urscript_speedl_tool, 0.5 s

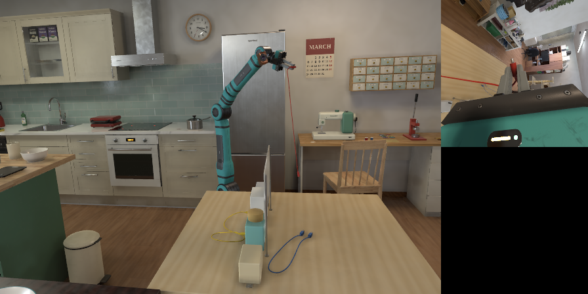R 406 0 1979, 63 38 -68, 17 -92 -36, 12. Base. Camera 776, -1 22 97, 100 4 0

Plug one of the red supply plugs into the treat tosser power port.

speedl(in_tool([-0.087, 0.062, -0.168, -0.19, -0.16, 0.39]), a=5)
rq_move(254)
set_base([0.000, 0.000, 0.000])
